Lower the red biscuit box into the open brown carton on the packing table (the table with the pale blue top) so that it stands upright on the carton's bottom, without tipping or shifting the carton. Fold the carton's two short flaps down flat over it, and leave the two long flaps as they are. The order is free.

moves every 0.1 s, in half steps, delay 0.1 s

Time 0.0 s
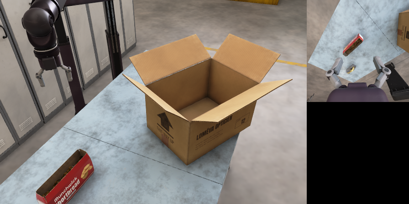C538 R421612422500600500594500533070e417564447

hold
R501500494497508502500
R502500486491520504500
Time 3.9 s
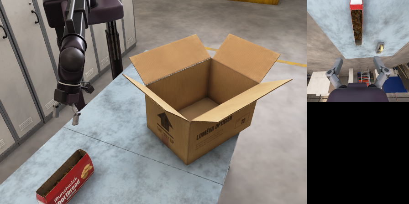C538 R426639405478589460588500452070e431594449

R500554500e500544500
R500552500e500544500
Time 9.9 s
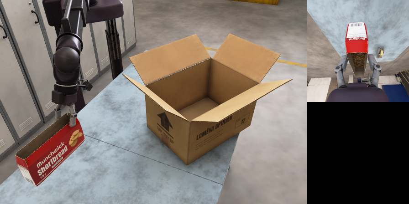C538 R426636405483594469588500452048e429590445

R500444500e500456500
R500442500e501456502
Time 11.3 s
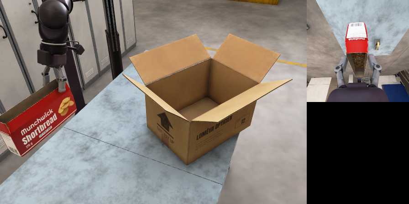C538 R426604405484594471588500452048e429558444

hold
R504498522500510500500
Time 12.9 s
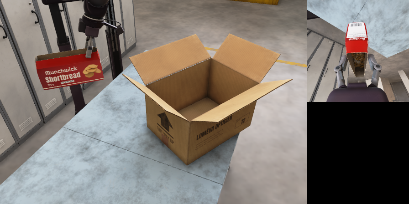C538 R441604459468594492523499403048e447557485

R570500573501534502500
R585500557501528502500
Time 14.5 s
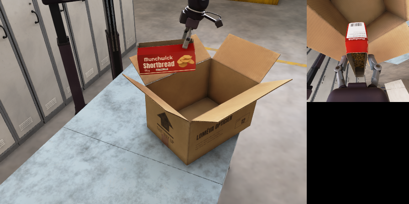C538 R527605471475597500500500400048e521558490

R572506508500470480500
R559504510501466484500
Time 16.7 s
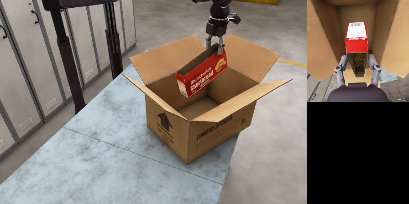C538 R553617476495600496558500418048e537568496

R498556501e500544500
R498558501e500544500
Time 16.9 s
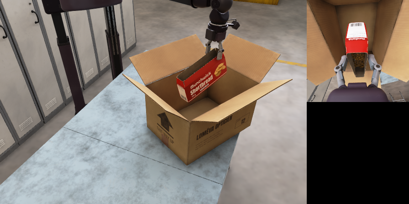C538 R553622476496600496558500418048e537573496

R500556500e500544500
R500556500e502544499
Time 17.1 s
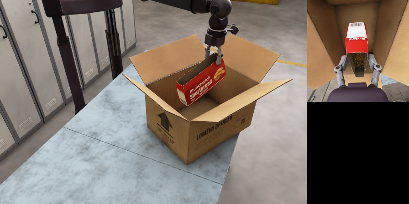C538 R553627476496600496558500418048e537578496

R500556500e502544499
R500556500e500544500
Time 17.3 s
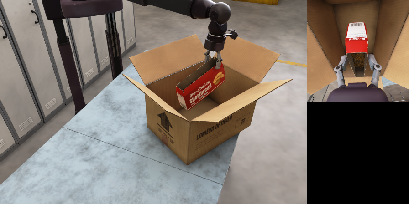C538 R553632476496600496558500418048e537583496

R500554500e502544499
R500554500e500544500
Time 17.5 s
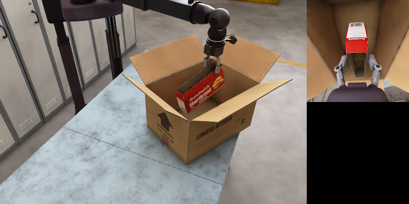C538 R553637476496600496558500418048e537588496

R500558500e500544500
R500556500e500544500
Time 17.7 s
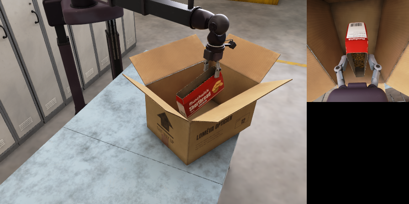C538 R553642476495600496558500418048e537593496

R498558501e500544500
R498556501e500544500
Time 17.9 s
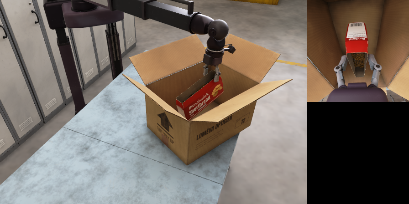C538 R553647476496600496558500418048e537598496

R500556500e500544500
R500556500e502544499
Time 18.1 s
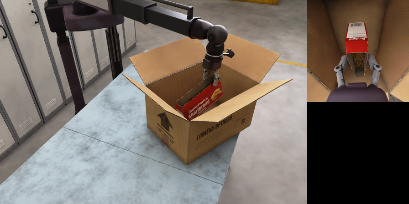C538 R553652476496600496558500418048e537603496

R500556500e502544499
R500554500e502544499
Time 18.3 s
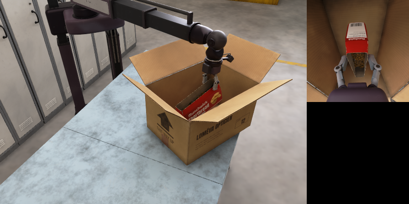C538 R553657476496600496558500418048e537608496

R500552500e502544499
R500546500e502544499
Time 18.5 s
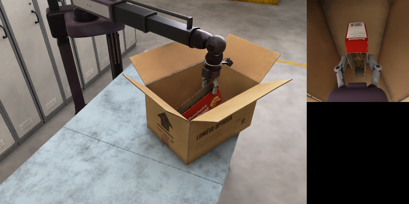C538 R553662476496600496558500418048e537613496

R500536500e500538500
R500522500e500524500
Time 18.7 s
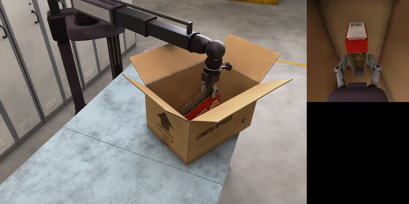C538 R553667476495600496558500418048e537618496

R500508500500498500500e500510500
hold
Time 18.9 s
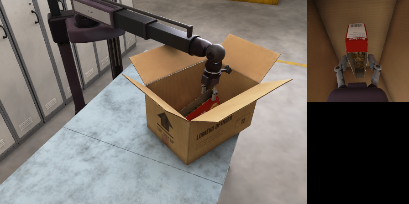C538 R553669476494600496558500418048e537621496

hold
R499500498502500499510
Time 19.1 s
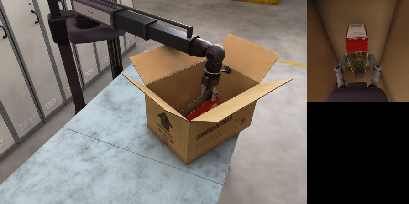C538 R553670476494600496558500419048e537621496

hold
R500502500500500500521
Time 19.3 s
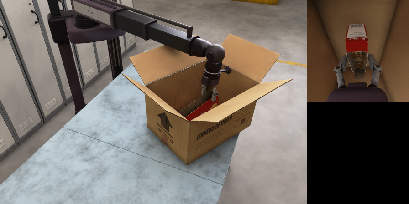C538 R553670476495600496558500419049e537621496

hold
hold
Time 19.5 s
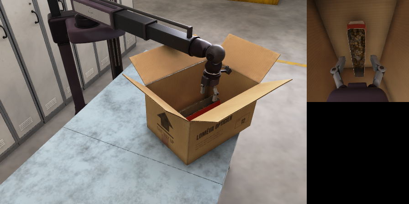C538 R553670476495600496558500419064e537621495

hold
hold
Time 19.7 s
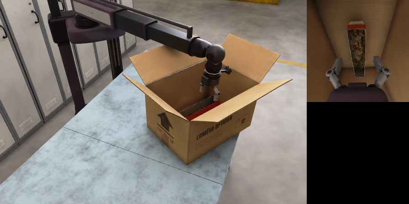C538 R553670476495600496558500419070e537621496

hold
R500496500
R500488500e497488500
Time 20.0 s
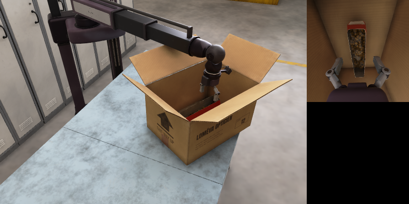C538 R553670476495600496558500419070e537621496

R500472500e497474500
R500458500e497460500
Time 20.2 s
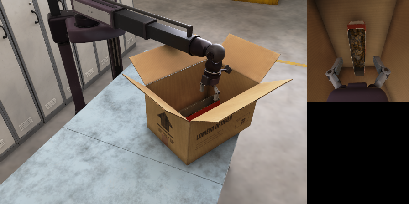C538 R553668476495600496558500419070e537620496

R500446500e498454501
R500442500e498454501
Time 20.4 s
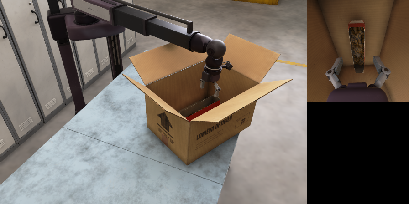C538 R553663476495600496558500419070e537616496

R500442500e498456501
R500442500e497456500
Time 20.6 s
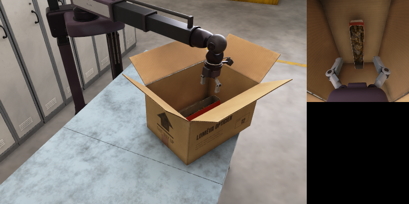C538 R553658476494600496558500419070e537611496

R500442500e497456500
R500448500e497456500
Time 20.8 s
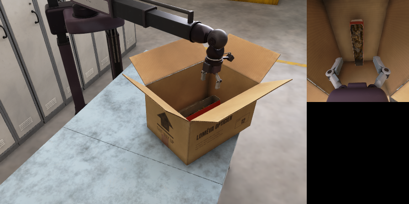C538 R553653476494600496558500419070e537606496

R500460500e497460500
R500478500e497478500
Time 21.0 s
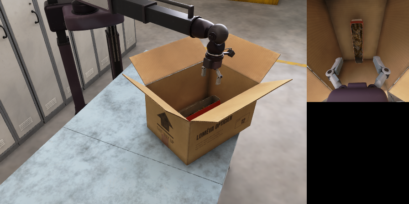C538 R553648476494600496558500419070e537601496

hold
R500502500
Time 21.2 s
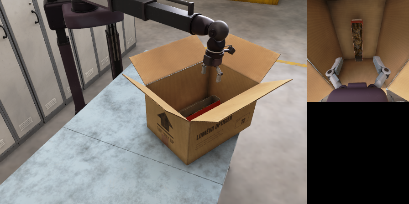C538 R553647476495600496558500419070e537598496

hold
hold
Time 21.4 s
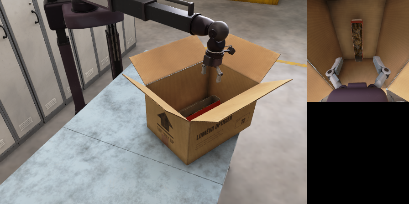C538 R553647476495600496558500419070e537598496

R502498503493490507460
R506494505484478516460
R509492506482474520460
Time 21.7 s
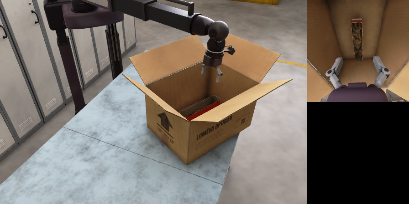C538 R553647477493600494560500420069e538598497

R510490507484474522460
R510488507484474522460
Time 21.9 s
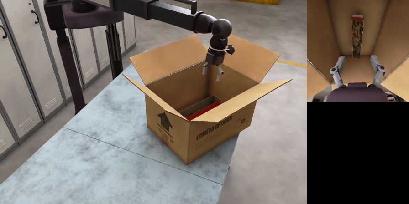C538 R554646477487598487568499427054e542598501

R511486509484472522460
R513484511485472523500
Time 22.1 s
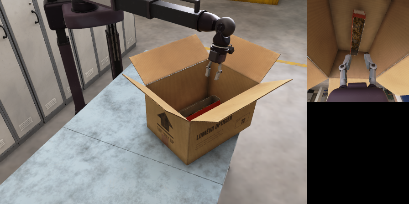C538 R555645478480596479575501433026e545598504

R513482511485474523500
R514482512485474523500
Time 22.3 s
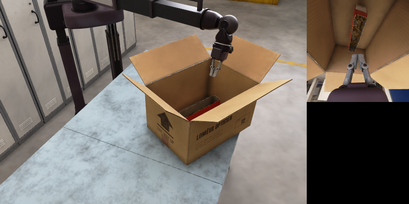C538 R556643479475593471581504442000e549598509

R514480512488474524500
R517478513489474525500
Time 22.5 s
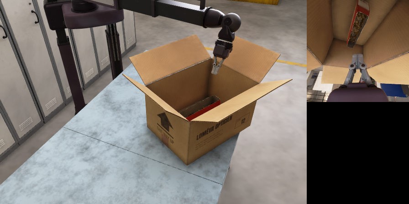C538 R558641480471588464586508450000e552598513

R519476513489474525500
R520476515489474525500
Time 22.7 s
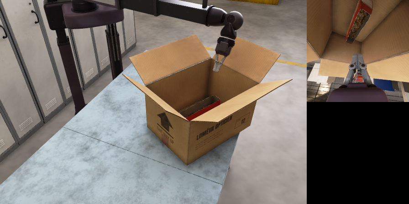C538 R560639482467584457589514458000e555598517

R520476515489474525500
R520474515491474526500
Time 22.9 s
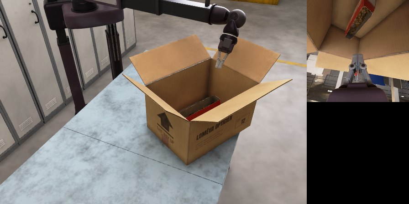C538 R562636483463579450592521466000e559598522

R522474516491474526500
R523474518493476527500
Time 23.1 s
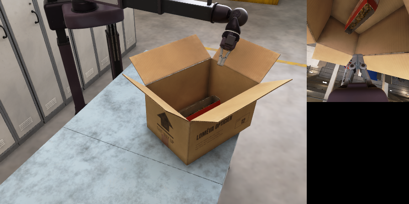C538 R564634485461573444592529474000e561598526

R524474520493476527500
R527474520494476529500
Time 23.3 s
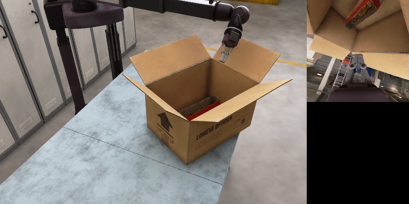C538 R566631487460568438591537482000e564598530

R527476520494476529500
R530476521497476530500
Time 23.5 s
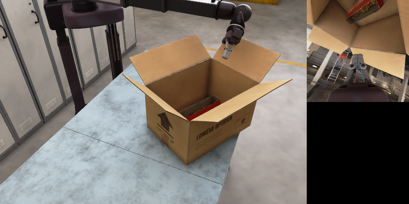C538 R569628489459562433588546489000e567598534

R531476522497476530500
R532476524499478530500
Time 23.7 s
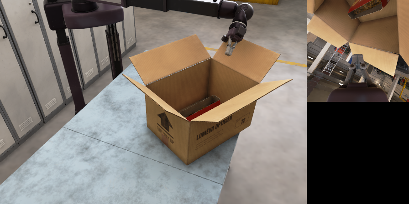C538 R572626492459557429583556496000e570598538

R533478525499478530500
R535480524501478532500
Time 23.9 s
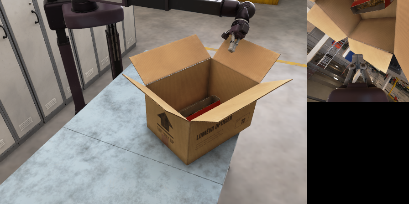C538 R576623494459552425576564503000e573598542

R535482524503478532500
R536486526505480531500
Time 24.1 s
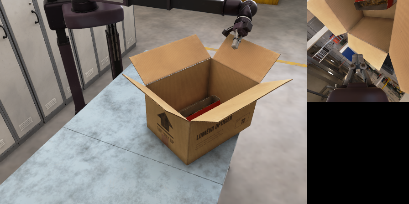C538 R579621497460547422568573509000e576598546

R536488526505480531500
R536490526507480530500
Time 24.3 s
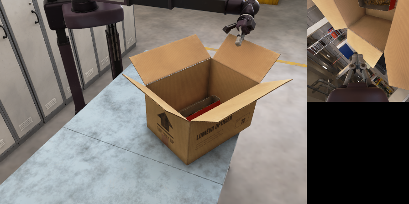C538 R583620500460544420558580515000e580598549

R536492526508480531500
R537492528508480531500
